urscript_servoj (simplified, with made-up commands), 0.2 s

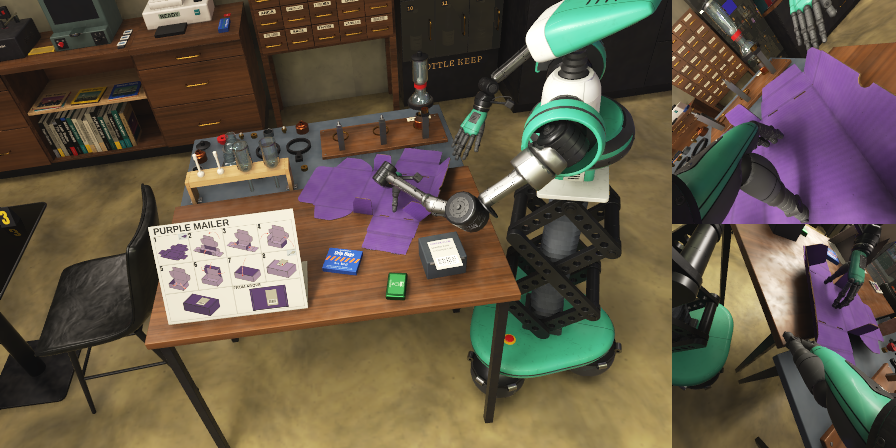R joints 51 92 -83 127 81 -39 -29, 291 -289 833, -10 -19 -98, 47 86 -21, 28, tips 56 104 75, 26 140 101, 4 153 102, -17 142 101, -39 121 88. L joints 50 25 -56 70 81 -62 -57, 517 40 815, 1 -4 -100, -13 99 -4, 96, tips 15 12 123, 21 -106 124, 4 -107 126, -13 -107 122, -28 -104 102. Torso joints 302. Base. Camera 83 1451 2069, 32 -67 -67, -94 -33 -12
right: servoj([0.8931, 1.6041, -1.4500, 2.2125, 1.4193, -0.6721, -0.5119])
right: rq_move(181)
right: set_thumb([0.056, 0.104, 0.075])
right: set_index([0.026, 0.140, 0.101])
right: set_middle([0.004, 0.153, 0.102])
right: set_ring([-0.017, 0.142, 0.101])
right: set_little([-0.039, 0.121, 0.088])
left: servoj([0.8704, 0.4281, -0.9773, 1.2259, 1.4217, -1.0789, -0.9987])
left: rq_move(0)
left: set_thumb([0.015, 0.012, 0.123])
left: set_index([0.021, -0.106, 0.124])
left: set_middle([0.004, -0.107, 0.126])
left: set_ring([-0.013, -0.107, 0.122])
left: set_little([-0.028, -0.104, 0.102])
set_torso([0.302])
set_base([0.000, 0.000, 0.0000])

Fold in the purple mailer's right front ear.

right: servoj([0.8812, 1.5478, -1.4514, 2.2382, 1.2985, -0.6820, -0.3527])
right: set_thumb([0.056, 0.104, 0.074])
right: set_index([0.027, 0.143, 0.097])
right: set_ring([-0.018, 0.145, 0.097])
right: set_little([-0.040, 0.123, 0.085])
left: servoj([0.8735, 0.4009, -0.9957, 1.1744, 1.4076, -1.0789, -1.0057])
left: rq_move(22)
left: set_thumb([0.015, 0.003, 0.125])
left: set_index([0.021, -0.106, 0.125])
left: set_middle([0.001, -0.110, 0.126])
left: set_ring([-0.012, -0.107, 0.121])
left: set_little([-0.028, -0.105, 0.103])
set_base([0.000, 0.000, -0.0001])
